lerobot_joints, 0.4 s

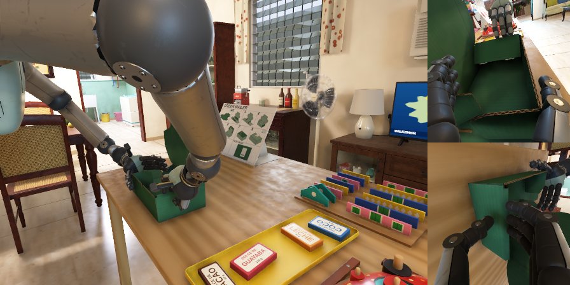R joints 78 62 -116 110 -20 19 46, 432 -132 85, 2 78 -63, 2 63 78, 18, tips 0 -17 145, 23 19 147, 0 19 147, -23 19 147. L joints 47 57 -101 94 11 43 117, 434 88 78, 13 -98 -11, -94 -9 -32, 126, tips 0 74 145, 23 -72 147, 0 -71 147, -23 -71 147. Torso joints 767. Base. Camera 152 -751 411, 55 80 -25, 82 -58 -4
{"right_j1.pos": 78.1, "right_j2.pos": 62.3, "right_j3.pos": -116.5, "right_j4.pos": 110.0, "right_j5.pos": -20.3, "right_j6.pos": 19.4, "right_j7.pos": 46.2, "right_grip.pos": 14, "right_thumb_x.pos": 0.0, "right_thumb_y.pos": -16.7, "right_thumb_z.pos": 144.6, "right_index_x.pos": 23.0, "right_index_y.pos": 19.2, "right_index_z.pos": 147.0, "right_middle_x.pos": 0.0, "right_middle_y.pos": 19.2, "right_middle_z.pos": 147.3, "right_ring_x.pos": -23.0, "right_ring_y.pos": 19.1, "right_ring_z.pos": 147.3, "left_j1.pos": 46.8, "left_j2.pos": 56.6, "left_j3.pos": -101.2, "left_j4.pos": 94.1, "left_j5.pos": 10.8, "left_j6.pos": 42.6, "left_j7.pos": 117.4, "left_grip.pos": 100, "left_thumb_x.pos": 0.0, "left_thumb_y.pos": 73.6, "left_thumb_z.pos": 145.1, "left_index_x.pos": 23.0, "left_index_y.pos": -71.7, "left_index_z.pos": 146.5, "left_middle_x.pos": 0.0, "left_middle_y.pos": -71.0, "left_middle_z.pos": 146.7, "left_ring_x.pos": -23.0, "left_ring_y.pos": -71.4, "left_ring_z.pos": 146.6, "t1.pos": 767.1, "forward.pos": 0.0, "left.pos": 0.0, "turn_left.pos": 0.0}

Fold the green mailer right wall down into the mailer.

{"right_j1.pos": 76.6, "right_j2.pos": 60.8, "right_j3.pos": -116.7, "right_j4.pos": 108.3, "right_j5.pos": -19.8, "right_j6.pos": 18.8, "right_j7.pos": 46.0, "right_grip.pos": 4, "right_thumb_x.pos": 0.0, "right_thumb_y.pos": -17.1, "right_thumb_z.pos": 144.7, "right_index_x.pos": 23.0, "right_index_y.pos": 12.4, "right_index_z.pos": 146.1, "right_middle_x.pos": 0.0, "right_middle_y.pos": 12.3, "right_middle_z.pos": 145.3, "right_ring_x.pos": -23.0, "right_ring_y.pos": 12.2, "right_ring_z.pos": 145.3, "left_j1.pos": 46.2, "left_j2.pos": 55.9, "left_j3.pos": -100.9, "left_j4.pos": 92.8, "left_j5.pos": 10.0, "left_j6.pos": 43.4, "left_j7.pos": 120.2, "left_grip.pos": 100, "left_thumb_x.pos": 0.0, "left_thumb_y.pos": 72.9, "left_thumb_z.pos": 145.1, "left_index_x.pos": 23.0, "left_index_y.pos": -71.7, "left_index_z.pos": 146.3, "left_middle_x.pos": 0.0, "left_middle_y.pos": -71.6, "left_middle_z.pos": 146.5, "left_ring_x.pos": -23.0, "left_ring_y.pos": -58.5, "left_ring_z.pos": 150.8, "t1.pos": 765.3, "forward.pos": 0.0, "left.pos": 0.1, "turn_left.pos": 0.0}
